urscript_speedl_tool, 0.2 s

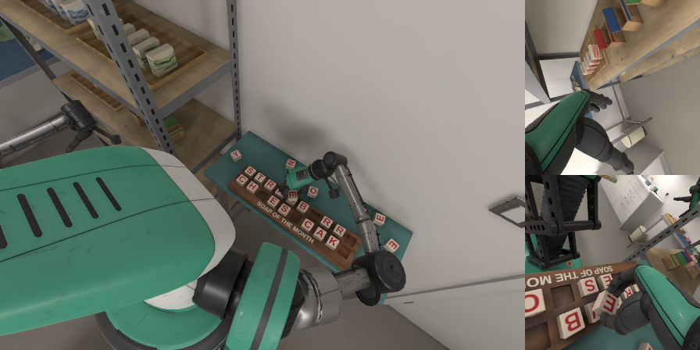R 152 796 404, -1 100 2, -100 -1 -9, 31, tips 15 23 124, 23 69 125, 6 69 125, -10 43 56, -22 42 51. L -587 659 522, -69 70 -20, 1 -27 -96, 96, tips 15 12 123, 21 -106 124, 4 -106 125, -13 -107 122, -28 -104 102. Base. Camera 879, 4 85 52, 100 -5 0

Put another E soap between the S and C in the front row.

speedl(in_tool([0.098, -0.009, 0.000, -0.02, 0.01, -1.08]), a=5) # right
rq_move(212) # right
set_thumb([0.000, 0.000, 0.000]) # right
set_index([0.000, 0.000, 0.000]) # right
set_middle([0.000, 0.000, 0.000]) # right
set_ring([0.000, 0.000, 0.000]) # right
set_little([0.000, 0.000, 0.000]) # right
speedl(in_tool([0.000, 0.000, 0.000, 0.00, 0.00, 0.00]), a=5) # left
rq_move(0) # left
set_thumb([0.000, 0.000, 0.000]) # left
set_index([0.000, 0.000, 0.000]) # left
set_middle([0.000, 0.000, 0.000]) # left
set_ring([0.000, 0.000, 0.000]) # left
set_little([0.000, 0.000, 0.000]) # left
set_base([0.000, 0.000, 0.00])
